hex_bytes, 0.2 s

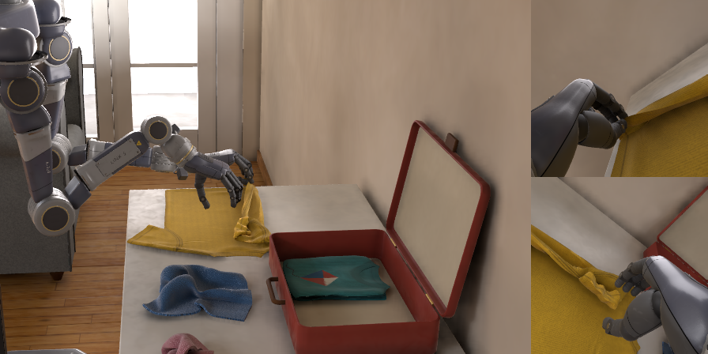R -95 765 1869, 17 99 1, 98 -17 4, 50, tips 15 14 124, 21 79 125, 4 80 125, -13 80 122, -28 81 109. L -37 827 2168, 70 71 9, -71 70 -9, 0, tips 15 -47 121, 20 -59 126, 4 -55 124, -13 -50 121, -27 -52 109. Base. Camera 858, 1 35 94, 100 -2 0

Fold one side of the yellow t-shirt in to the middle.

81384781486180E80274D8047E48008018198007FF8218017FF81780080C82C801800800800800800800FFF800800800800800800800800800800800800800800800800800800
